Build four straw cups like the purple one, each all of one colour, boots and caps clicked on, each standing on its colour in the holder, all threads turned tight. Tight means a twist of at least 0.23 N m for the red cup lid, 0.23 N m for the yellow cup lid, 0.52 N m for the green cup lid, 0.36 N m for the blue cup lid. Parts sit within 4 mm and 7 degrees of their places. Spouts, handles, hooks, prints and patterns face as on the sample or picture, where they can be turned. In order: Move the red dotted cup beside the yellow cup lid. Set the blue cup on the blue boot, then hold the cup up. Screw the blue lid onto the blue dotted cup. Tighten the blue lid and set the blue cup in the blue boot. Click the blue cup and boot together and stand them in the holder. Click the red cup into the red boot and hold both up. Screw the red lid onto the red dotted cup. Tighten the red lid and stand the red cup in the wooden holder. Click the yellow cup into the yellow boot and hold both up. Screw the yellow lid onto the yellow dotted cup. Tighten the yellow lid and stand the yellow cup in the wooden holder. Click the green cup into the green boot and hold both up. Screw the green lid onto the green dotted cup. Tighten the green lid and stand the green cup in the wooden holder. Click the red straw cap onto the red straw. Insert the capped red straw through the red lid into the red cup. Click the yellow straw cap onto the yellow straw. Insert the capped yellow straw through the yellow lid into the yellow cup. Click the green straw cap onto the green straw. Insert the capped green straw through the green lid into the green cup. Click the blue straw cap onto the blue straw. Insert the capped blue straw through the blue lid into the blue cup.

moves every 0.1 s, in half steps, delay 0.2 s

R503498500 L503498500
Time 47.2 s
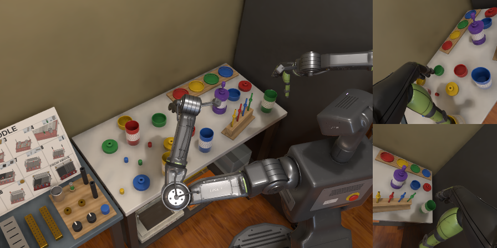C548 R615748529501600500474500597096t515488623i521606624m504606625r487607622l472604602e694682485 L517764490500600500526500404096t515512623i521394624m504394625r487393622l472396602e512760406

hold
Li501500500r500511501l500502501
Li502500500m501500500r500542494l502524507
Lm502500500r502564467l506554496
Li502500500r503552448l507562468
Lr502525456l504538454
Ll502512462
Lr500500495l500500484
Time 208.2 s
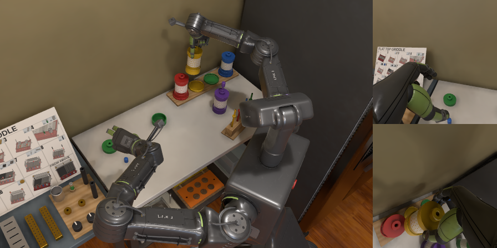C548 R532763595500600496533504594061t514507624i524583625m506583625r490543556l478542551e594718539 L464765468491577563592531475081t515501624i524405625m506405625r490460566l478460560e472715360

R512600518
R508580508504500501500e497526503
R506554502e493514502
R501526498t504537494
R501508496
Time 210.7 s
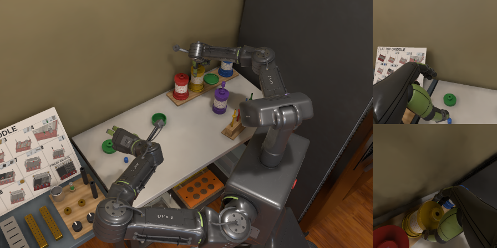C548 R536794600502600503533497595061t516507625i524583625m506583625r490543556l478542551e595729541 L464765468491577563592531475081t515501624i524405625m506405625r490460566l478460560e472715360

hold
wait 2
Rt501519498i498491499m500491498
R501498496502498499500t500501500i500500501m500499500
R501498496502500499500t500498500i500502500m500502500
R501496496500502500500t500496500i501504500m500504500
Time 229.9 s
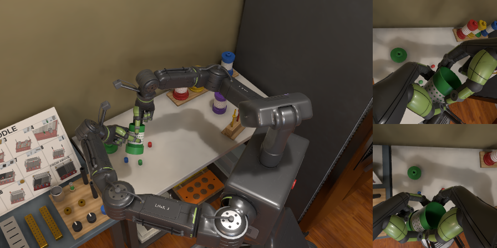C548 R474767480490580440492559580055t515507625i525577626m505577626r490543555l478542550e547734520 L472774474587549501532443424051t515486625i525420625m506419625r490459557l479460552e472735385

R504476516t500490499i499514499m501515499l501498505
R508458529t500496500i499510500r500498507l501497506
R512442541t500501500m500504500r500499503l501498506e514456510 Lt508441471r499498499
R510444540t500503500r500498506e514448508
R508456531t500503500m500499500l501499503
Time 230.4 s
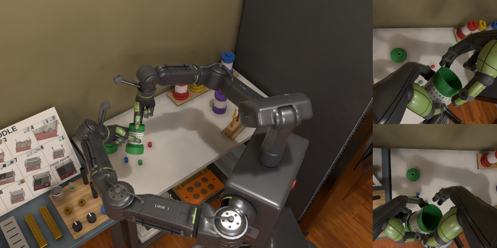C548 R474761485490580440493559580080t515498624i524593625m506593625r490542560l478540555e549729522 L472774474587549501532444424051t515486625i525420625m507419625r490458556l478459551e472735385

R506474516l501499502 L503498497
Ri500499500r500500502
hold
hold
hold
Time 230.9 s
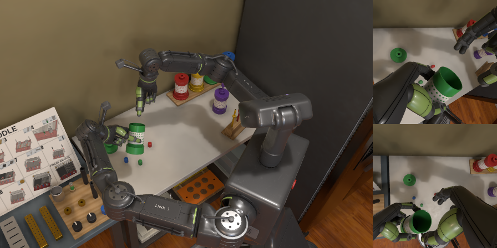C548 R475753491490580440493559580076t515501624i524593626m506592625r490540565l479539559e551725523 L472774474587549501532444424051t515486625i525420625m507419625r490457556l478458551e472735385

hold
hold
R503498497
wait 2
R494508500501494502500t500498500i500502500m500502500e495500496 L514500485500492500500e493492473
R487520501505486504500t500490500i500510500m500510500e493508496 L531502471499484502500
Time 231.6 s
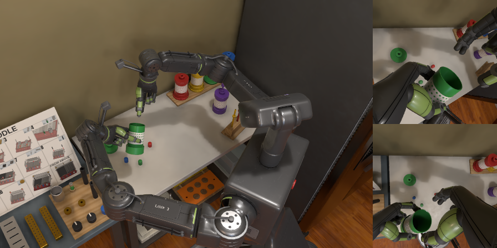C548 R475753490490580440493559580076t515501624i524592626m506592625r490540566l479539559e551725523 L472774474587549501532444424051t515486625i525420625m507419625r490457556l478458551e472735385

R481530501511480505500e490516493 L546504453499478502500
R475540501514474508500 L556504441500472500500
R468550504516470509500 L565510431498468499500
R461556508520464510500 L577508424500464500500
R458568511522460510500 L580510427500464500500
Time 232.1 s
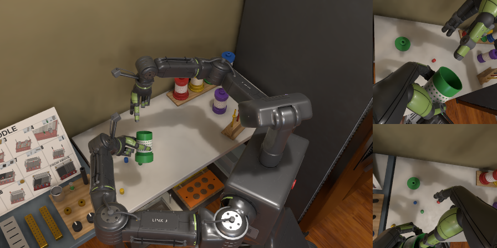C548 R468764492498586448470549582096t515491624i524602626m506602625r490540566l479539559e548728521 L486776460584550523551444435051t515486625i525420625m507419625r490457556l478458551e469731360

R456572509523456513500 L563506445500472500500e518470428
R456572511523456513500 L540502468499484498500e512478466
R456570511522458512500 L520500489499494498500
R458572511522458512500
R458572509523456513500 L502498501
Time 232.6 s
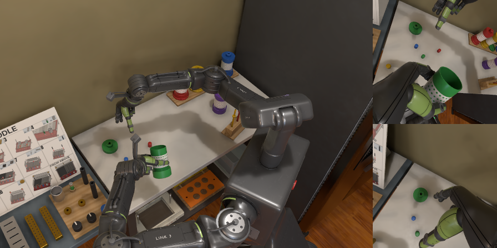C548 R457782495506594466438530573096t515491624i524602626m506602625r490540566l479539559e544736517 L497778450579549538562444445051t515486625i525420625m507419625r490457556l478458551e473725343

R458570509523456515500e484532481
R459570507523456515500e485532479
R460570510523458513500e484536475
R462568508522460512500e483536472
R467558507518464511500
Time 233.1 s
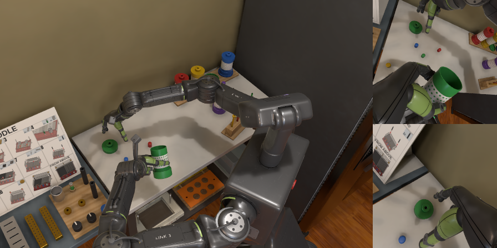C548 R445802498505599489411509545096t515491624i524602626m506602625r490540566l479539559e540745512 L497778450579549538561444445051t515486625i525420625m507419625r490457556l478458551e473725343

R476542506512474510500
R486522505507486506500
R497508503503494503500
hold
Lt509441471i496533491
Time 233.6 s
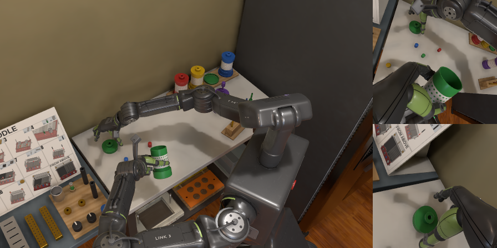C548 R439812500500600500403500526096t515491624i524602626m506602625r490540566l479539559e538751507 L497778450579549538561444445051t515486625i525420625m507419625r490457556l478458551e473725343

hold
hold
hold
L504498501
R504496501 L503498503
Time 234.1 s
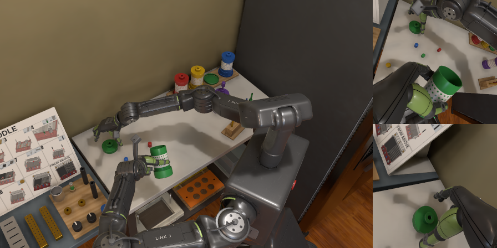C548 R439812500500600500403500526096t515491624i524602626m506602625r490540566l479539559e538751508 L497778450579549538561444445051t520486625i523420625m506420625r490457556l478458551e473725343

Lt502441471m500530489
hold
hold
hold
hold
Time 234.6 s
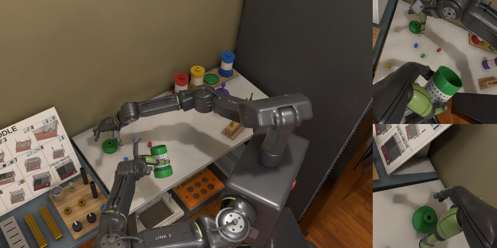C548 R439812501500600500403500526096t515491624i524602626m506602625r490540566l479539559e538751508 L497778451579549538561444445051t518486625i523420625m507420625r490457556l478458551e473725343

R504506501t500503500i500499500m500496500
R504514501t500506500i500497500m500495500
R504528501i500497500m500495500
R504536501t500505500i500496500m500495500
R504534501t500505500i500496500m500495500
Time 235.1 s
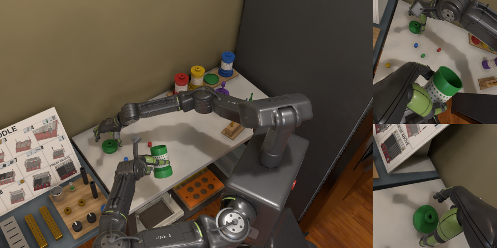C548 R439815501500600500403500526087t515496624i524599626m506598625r490540566l479539559e538753507 L497778451579549538561444445051t518486625i524420625m508420625r490457556l478458551e473725343

R504522501t500506500m500495500 Lt504441471
R504510501t500506500i500497499m500495500
Rt500506500i500497499m500495500
Rt500506500i500496500m500495500
R504498499t500505500i500494500m500495500
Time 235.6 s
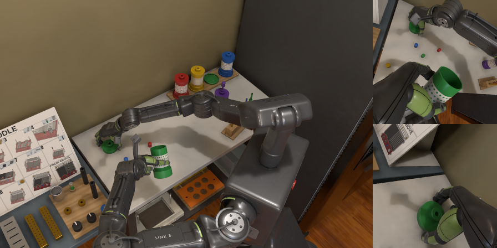C548 R439821501500600500403500526072t515504624i524593625m506590625r490540566l479539559e537756505 L497778451579549538561444445051t515486625i524420625m508419625r490457556l478458551e473725343

Rt500505500i500493500m500495500
Rt500499500i500488500m501500500 L502498499500498500500
R504496501500498500500t500505500i500498500m500498500
R504492499499496502500t501517499i499495500m500493499r500500498l500501499
R509482498499492504500t502530496i499492500m500488498r500500497l501500497 L504498501
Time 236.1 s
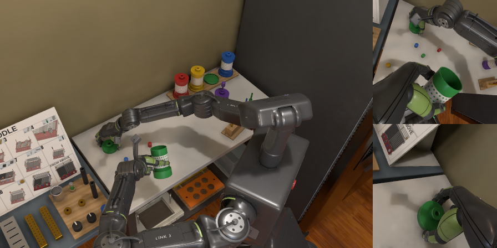C548 R439821501500600500403500525065t515506624i524585625m506587625r490540566l479539559e537756505 L497778450579549538562443445051t515486624i524420625m508419625r490457556l478458551e473725343

R516468496496484507500t502531496i499487500m500486498
R526452495494472513500t502531495i499484499m500483497r500500497l501500497
R535442495493462517500r500500497
R539436492491454518500l500500498e553490556
R540434490490450520500r500500497l500500498e551488549
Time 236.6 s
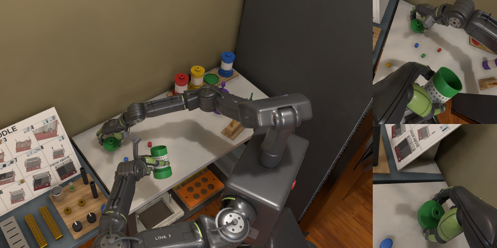C548 R444812500492600496401492506062t515510624i524586625m506586625r490540561l479539555e546754516 L497778450579549538562443445051t515486624i524420625m508419625r490457556l478458551e473725343

R538434490490450520500e548498538
R538436490490452520500r500501497l500501498
R538436490488450520500
R538434490488450520500
R538434490490450520500r500501499l500501499
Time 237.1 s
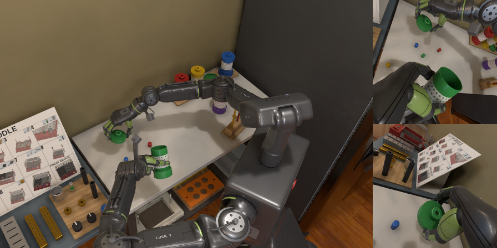C548 R454794496478595478413471460062t515509624i524586625m506586625r490541557l479540552e559754526 L497778451578549538562443445051t515486624i524420625m508419625r490457556l478458551e473725343

R538436492490450520500
R538436490488448522500 Lt508441471i497532491m497532488
R536436489488448520500i498485499r499501499l500501499 L497496503499504502500
R536436489490450520500 L489494511499508502500
R536436489490450520500 L475494524499514502500
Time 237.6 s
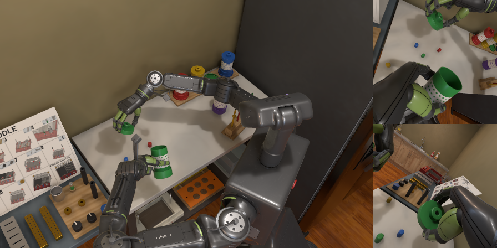C548 R462778494475589461443454432062t515509624i524586625m506586625r490542557l478541552e560757526 L497778451579549537561444445051t515486625i523420625m505419625r490457556l478458551e473725343

R536436489490450520500e463474484 L458492540499522502500
R534438489491450518500 L441488554498530501500
R534440491491452518500 L432484564497536503500
R530448488491456516500 L433484569499538504500e495514623
R524466482494464513500 L437486563501534504500
